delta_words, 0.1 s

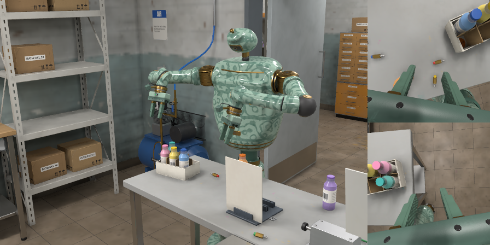R -161 523 2071, -21 94 -28, -80 0 60, 44. L 170 569 1773, -32 94 -10, -28 1 96, 52. Base. Camera 765, -1 26 96, 100 3 0

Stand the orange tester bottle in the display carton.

R right 0 tipaway 0 L right 44 down 3 near 27 ccw 4 tipright 1 B500500500
